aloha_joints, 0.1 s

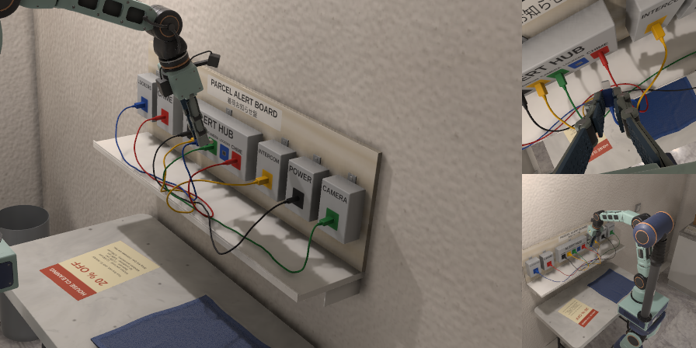R joints 9 9 4 101 -2 50 7, 555 -57 187, 34 -5 -94, -20 -98 -2, 15. Torso joints 409. Base. Camera -378 -1409 835, 58 70 -41, 79 -61 7
[0.159, 0.157, 0.065, 1.756, -0.033, 0.875, 0.126, 0.11, 0.409, 0.000, 0.000, 0.000]

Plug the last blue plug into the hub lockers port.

[0.161, 0.204, 0.097, 1.745, 0.006, 0.839, -0.006, 0.00, 0.409, 0.000, 0.000, 0.000]
